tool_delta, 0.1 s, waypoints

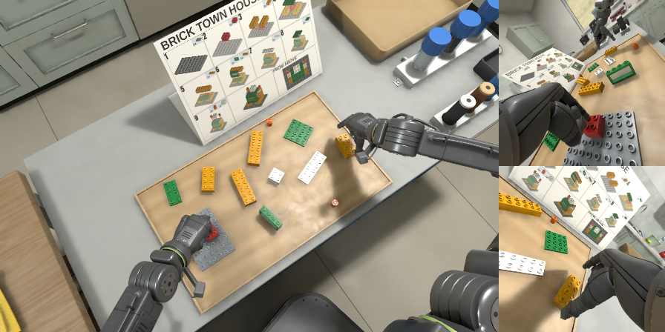R 260 817 406, -1 100 0, -43 -1 90, 53, tips 13 -5 105, 13 84 105, 5 37 62, -9 34 55, -18 33 50. L -88 828 173, 20 95 25, -37 31 -88, 0, tips 17 -37 68, 15 -40 105, 5 -37 62, -8 -34 55, -19 -32 50. Base. Camera 1733, 1 93 38, 100 -1 0

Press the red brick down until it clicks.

R488502516500500506499t501500500i500500500m500500499r500500500l500500499 L500501500500500499500t500500500i500500500m500500500r500500500l500500500 B500500500
